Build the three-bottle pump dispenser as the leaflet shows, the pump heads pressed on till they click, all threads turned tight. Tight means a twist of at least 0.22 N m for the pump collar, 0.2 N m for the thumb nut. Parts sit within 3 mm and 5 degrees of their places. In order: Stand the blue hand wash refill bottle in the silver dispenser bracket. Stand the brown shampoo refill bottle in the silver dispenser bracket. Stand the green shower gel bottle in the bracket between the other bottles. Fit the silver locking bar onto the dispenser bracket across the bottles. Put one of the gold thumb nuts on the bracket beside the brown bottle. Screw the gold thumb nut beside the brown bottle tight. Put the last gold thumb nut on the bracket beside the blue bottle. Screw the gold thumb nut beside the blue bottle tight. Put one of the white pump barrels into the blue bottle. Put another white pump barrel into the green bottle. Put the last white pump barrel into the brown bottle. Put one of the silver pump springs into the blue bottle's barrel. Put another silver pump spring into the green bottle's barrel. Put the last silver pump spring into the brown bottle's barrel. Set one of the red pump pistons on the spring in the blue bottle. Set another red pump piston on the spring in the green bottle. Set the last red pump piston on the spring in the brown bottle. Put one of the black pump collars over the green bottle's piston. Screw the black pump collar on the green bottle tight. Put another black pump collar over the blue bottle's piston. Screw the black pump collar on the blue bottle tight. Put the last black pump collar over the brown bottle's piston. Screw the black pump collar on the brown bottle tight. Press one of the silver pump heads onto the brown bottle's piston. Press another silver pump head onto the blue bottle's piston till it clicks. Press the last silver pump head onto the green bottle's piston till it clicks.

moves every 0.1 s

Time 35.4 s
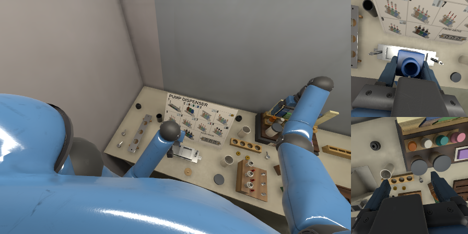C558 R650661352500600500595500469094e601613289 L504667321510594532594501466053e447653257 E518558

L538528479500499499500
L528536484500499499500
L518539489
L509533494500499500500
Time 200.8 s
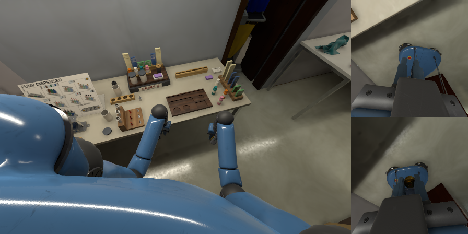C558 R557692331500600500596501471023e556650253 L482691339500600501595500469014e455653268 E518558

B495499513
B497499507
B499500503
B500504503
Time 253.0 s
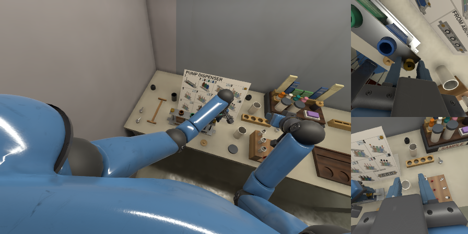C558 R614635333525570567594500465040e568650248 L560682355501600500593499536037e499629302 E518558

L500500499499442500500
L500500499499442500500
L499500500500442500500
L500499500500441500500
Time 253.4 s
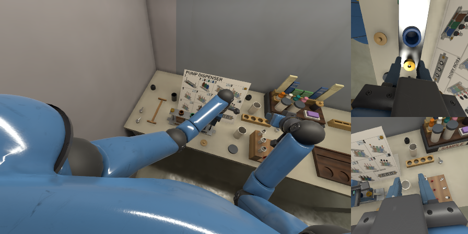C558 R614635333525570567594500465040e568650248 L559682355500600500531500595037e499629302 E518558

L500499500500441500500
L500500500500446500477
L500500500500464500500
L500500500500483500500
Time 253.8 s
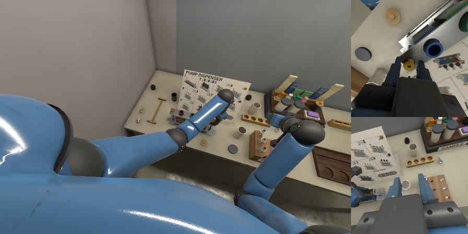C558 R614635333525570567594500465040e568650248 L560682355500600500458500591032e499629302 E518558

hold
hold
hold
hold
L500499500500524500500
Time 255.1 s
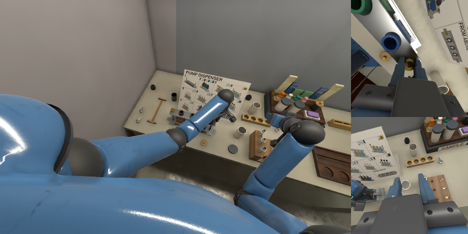C558 R614635333525570567594500465040e568650248 L560682355500600500593500536023e499629302 E518558

L500500500500559500500
L500500500500559500500
L500499500500558500500
L500499500501558500500
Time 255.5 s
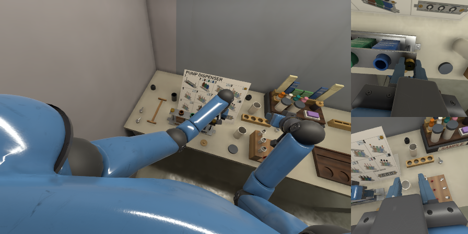C558 R614635333525570567594500465040e568650248 L560683355500600500586500450023e499629302 E518558

L500499500501558500500
L500500500500558500500
L500500500500558500500
L500499500500558500500
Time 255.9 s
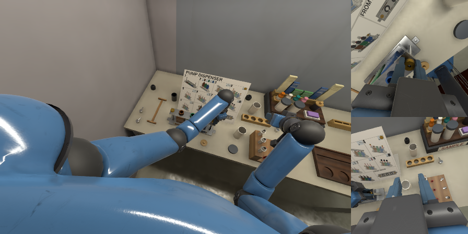C558 R614634333525570567594500465040e568650248 L560683355500600500516500401023e499629303 E518558

L500499500500558500500
L500499500500558500500
L500499500500559500500
L500499500501559500500
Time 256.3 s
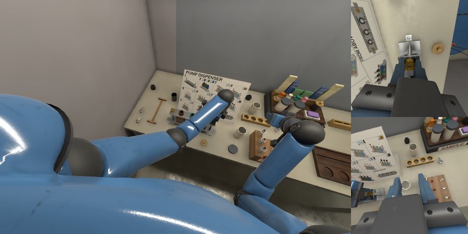C558 R614635333525570567594500465040e568650248 L560683355500600500434500425023e499629302 E518558

L500500500501558500500
L500499500500558500500
L500499500500558500500
L500499500500558499500
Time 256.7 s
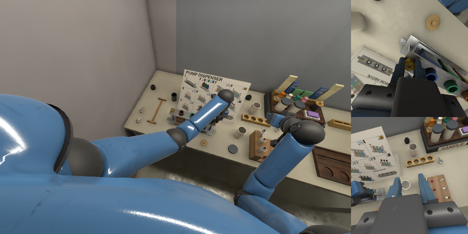C558 R614635333525570567594500465040e568650248 L560683355500600500400500504023e499629302 E518558

L500499500500555499514
L500499500500537500500
L500499500500516500500
L500499500500505499500
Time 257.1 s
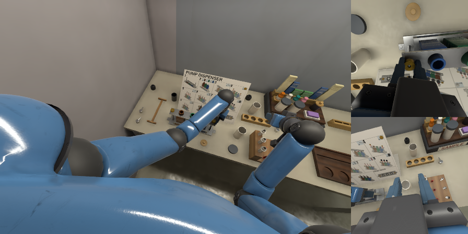C558 R614635333525570567594500465040e568650248 L560683355500600500418500557029e499629302 E518558

hold
hold
hold
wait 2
L499500500500475500500
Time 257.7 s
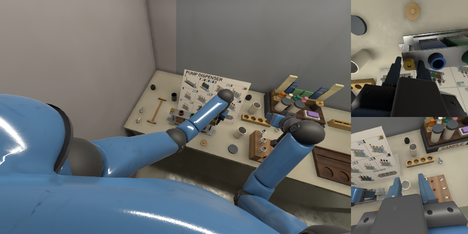C558 R614635333525570567594500465040e568650248 L560682355501600500415501553037e499629302 E518558

L500500500500451500500
L500500500500443500500
L500500499500442500500
L500500499499442500500
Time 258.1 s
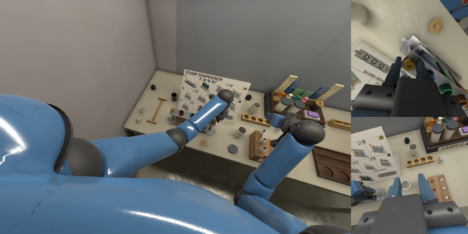C558 R614635333525570567594500465040e568650248 L560683355501600500405501470037e499629302 E518558

L500500500499442500500
L500499500500442500500
L500499500500442500500
L499500500500442500500
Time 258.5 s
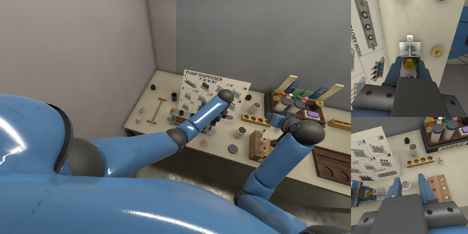C558 R614635333525570567594500465040e568650248 L560683355500600500463500407037e499629302 E518558

L499500500499442500500
L500500500499442500500
L500499500500442500500
L500499500500442500500
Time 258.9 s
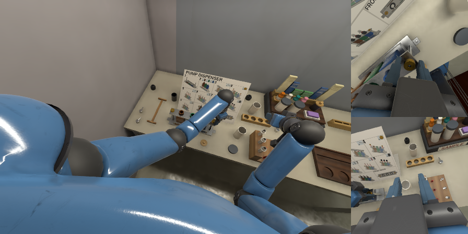C558 R614635333525570567594500465040e568650248 L559683355500600500548500412037e499629302 E518558

L500500499500441500500
L500500500500442500500
L500500500500442500500
L500499500500442499500
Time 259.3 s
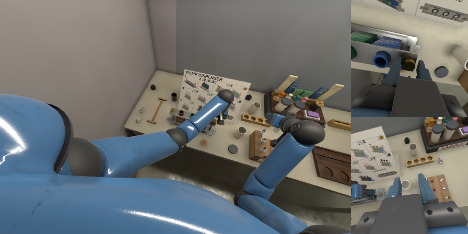C558 R614635333525570567594500465040e568650248 L560683355500600500596500471037e499629302 E518558

L500499500500442499500
L500500500499442500500
L500500500499442500500
L500499500500442500500
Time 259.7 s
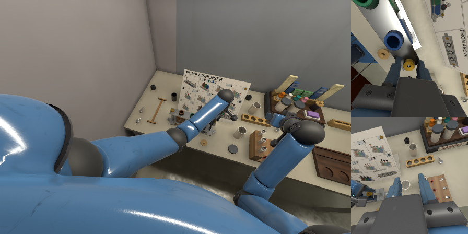C558 R614635333525570567594500465040e568650248 L560683355500600500576500565037e499629303 E518558

L499499499500442500500
L500500499500442500500
L500500500500442500500
L500500500500442499500
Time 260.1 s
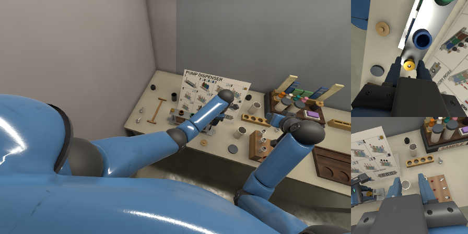C558 R614635333525570567594500465040e568650248 L560683355500600500498500600037e499629302 E518558

L500500500500445499477
L500500500500463500500
L500499500500484500500
L500499500500495500500
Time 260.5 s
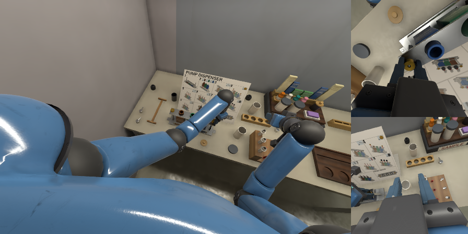C558 R614635333525570567594500465040e568650248 L560683355501600500454500589025e499629302 E518558

hold
hold
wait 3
L500499500500524500500
L500499500500547500500
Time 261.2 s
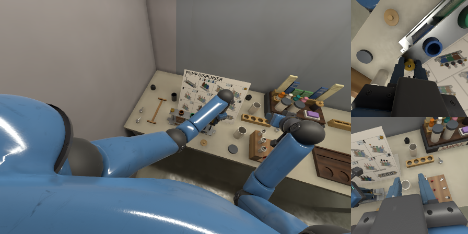C558 R614635333525570567594500465040e568650248 L560683355501600500477500597024e499629302 E518558

L500499500500555500500
L499499500501556500500
L499499500501556500500
L500499500501555500500
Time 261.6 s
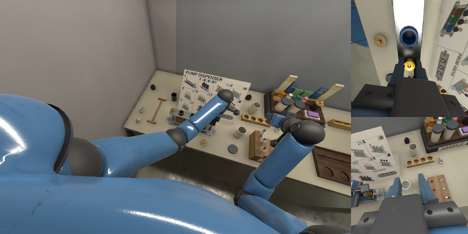C558 R614635333525570567594500465040e568650248 L559683354501600500557500582024e499629302 E518558

L500499500501555500500
L500499500501556500500
L500499500501556500500
L500499500501556500500
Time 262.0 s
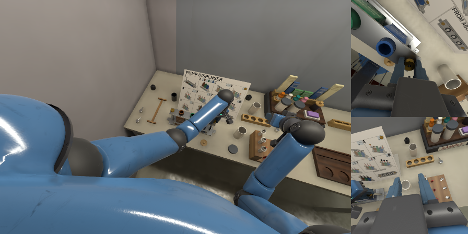C558 R614635333525570567594500465040e568650248 L560683354500600500598500522024e499629302 E518558

L500499500501556500500
L500499500500556500500
L500499500500556500500
L500499500500556500500
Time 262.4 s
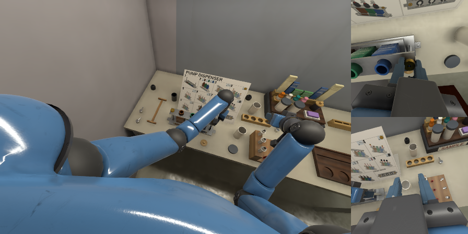C558 R614635333525570567594500465040e568650248 L560683355500600500574500433024e499629302 E518558

L500499500500555500500
L500499500501555500500
L500499500501556500500
L500499500500556500500
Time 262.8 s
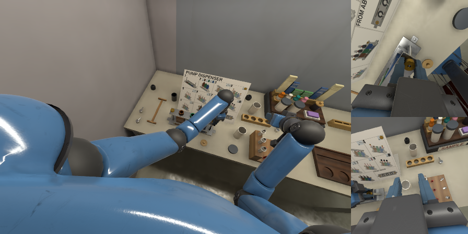C558 R614635333525570567594500465040e568650248 L560683354500600500499500400024e499629302 E518558

L500499500500556500500
L500499500501556500500
L500499500501556500500
L500499500501555500500
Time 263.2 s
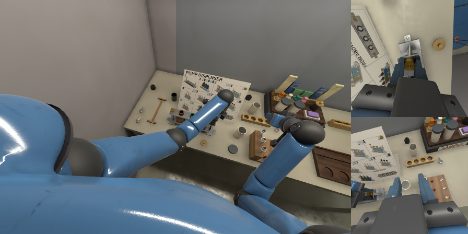C558 R614635333525570567594500465040e568650248 L559683355500600500424500435024e499629302 E518558

L500499500500552500500
L500499500500548500500
L500500500500544500500
L500500500500541500500
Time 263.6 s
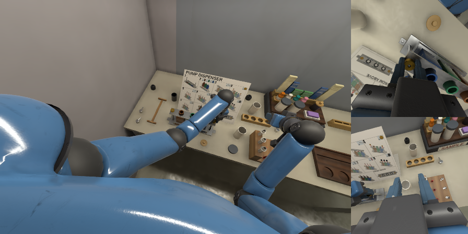C558 R614635333525570567594500465040e568650248 L560683355500600500400500498023e499629302 E518558

L500500499500538500500
L500500499500534500500
L500500499500521500500
L500500500500508499500
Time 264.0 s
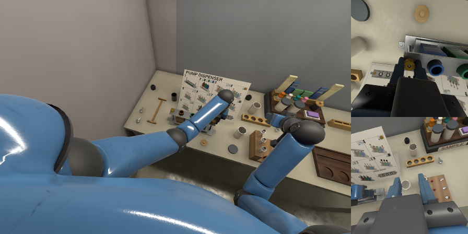C558 R614635333525570567594500465040e568650248 L560683355500600500406500535025e499629302 E518558

hold
hold
L500499500500510500500
L500499500500518500500
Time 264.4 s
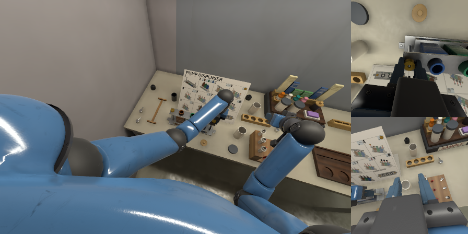C558 R614635333525570567594500465040e568650248 L560683355500600500410500544025e499629302 E518558

L500499500500519500500
L500500500500515500500
L500500500500508500500
hold
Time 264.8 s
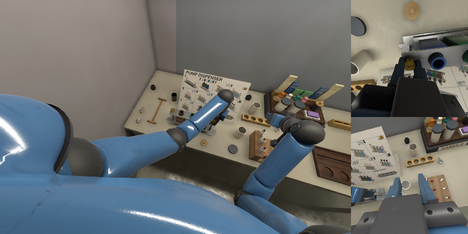C558 R614634333525570567594500465040e568650248 L560683355500600500419500559024e499629303 E518558

hold
L499500499500500500513
hold
hold
hold
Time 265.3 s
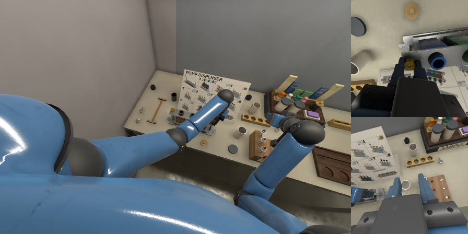C558 R614635333525570567594500465040e568650248 L559683355500600500420500559028e499629302 E518558

hold
L500499500
L500499501500496500500
L501499501500477500500
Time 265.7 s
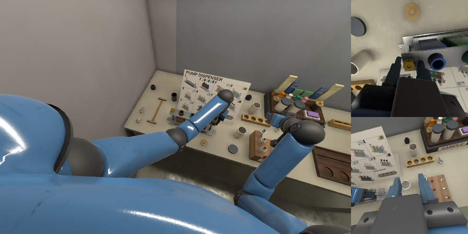C558 R614634333525570567594500465040e568650248 L559683355500600500418500557037e499629302 E518558

L500500500500457500500
L500500499500449500500
L500500499500447500500
L500499500500446500500
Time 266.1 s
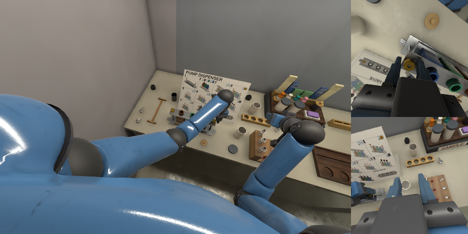C558 R614635333525570567594500465040e568650248 L560683355500600500401500489037e499629302 E518558

L500499500500446500500
L500499500500447500500
L500500500500447500500
L500500500500446500500
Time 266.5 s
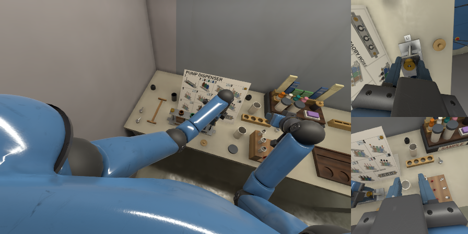C558 R614635333525570567594500465040e568650248 L560683355500600500440500420037e499629302 E518558

L500500500500446500500
L500499500500447500500
L499499500500450499477
L499500500500466499500
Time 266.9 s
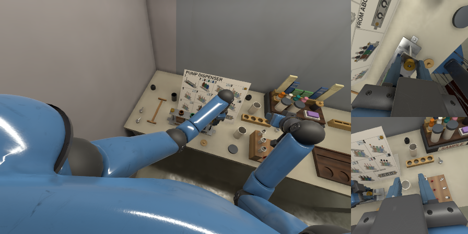C558 R614635333525570567594500465040e568650248 L560683355500600501515501401037e499629302 E518558

L500500499499484500500
L500500499
hold
hold
hold
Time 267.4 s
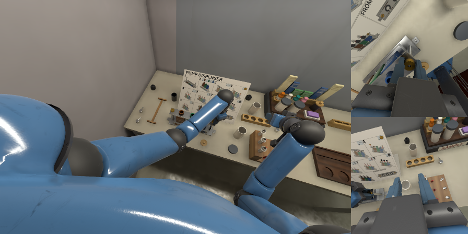C558 R614635333525570567594500465040e568650248 L560683355500600500529500404025e499629302 E518558

hold
L500500500500518500500
L500500500500537500500
L500500500501544500500
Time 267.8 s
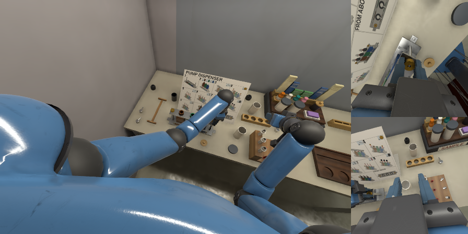C558 R614635333525570567594500465040e568650248 L560683355500600500494500400024e499629302 E518558

L500500500501544500500
L500500500500545500500
L500499500500545500500
L500499500500545500500
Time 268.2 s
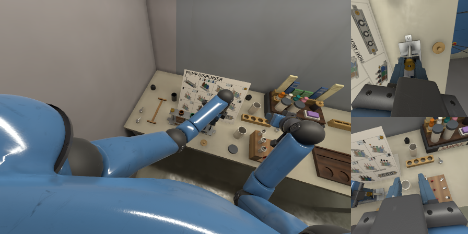C558 R614635333525570567594500465040e568650248 L560683355500600500433500426024e499629302 E518558

L500499500500544500500
L500500500501545500500
L500500500501547500500
L500500500500545500500
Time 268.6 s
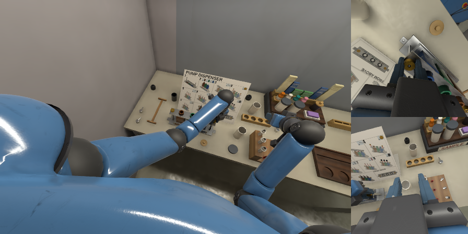C558 R614634333525570567594500465040e568650248 L560683355500600500401500483025e499629302 E518558

L500500500500542500500
L500499500500537500500
L500499499500533500500
L500500499500521500500
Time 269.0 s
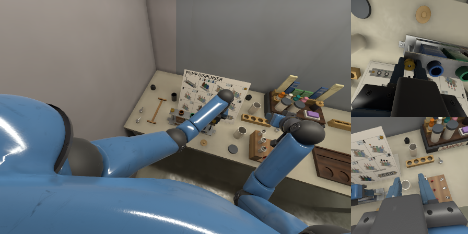C558 R614635333525570567594500465040e568650248 L560683354500600500406500533025e499629302 E518558

L500500500500508500500
hold
hold
L500500500500510500500
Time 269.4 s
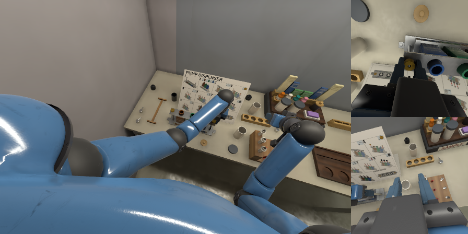C558 R614634333525570567594500465040e568650248 L560683355500600500407500537025e499629303 E518558

L500500500500518500500
L500500500500519500500
L500500499500515499500
L499499499500508499500
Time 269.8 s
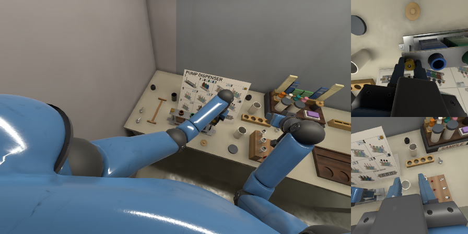C558 R614635333525570567594500465040e568650248 L560683355501600500419500559024e499629302 E518558

hold
L500500500
L500500500500500500500
hold
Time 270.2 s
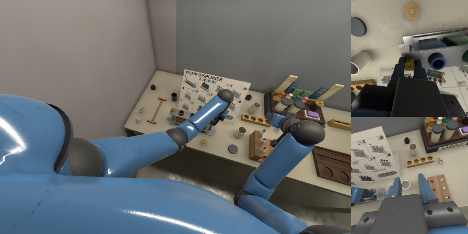C558 R614634333525570567594500465040e568650248 L560683355501600500420501559024e499629302 E518558

L500500500500500500513
hold
hold
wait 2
L500499500
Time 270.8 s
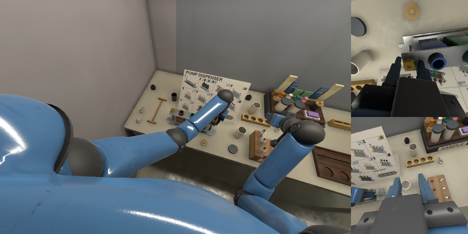C558 R614635333525570567594500465040e568650248 L560683355501600500419501559037e499629302 E518558

L500499500500496500500
L500499500500477500500
L500500500500457500500
L500500500500449500500
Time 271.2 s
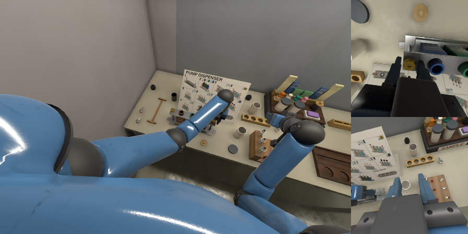C558 R614635333525570567594500465040e568650248 L560683355501600500408501538037e499629302 E518558

L499500499500447500500
L499499499500446500500
L500500500499446500500
L500500500499447500500
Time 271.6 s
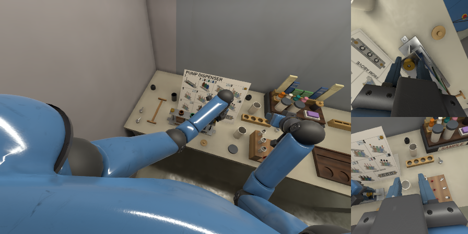C558 R614635333525570567594500465040e568650248 L560683355500600500413500450037e499629302 E518558

L500500500500447500500
L500499500500446500500
L500499500500446500500
L500499500500447500500
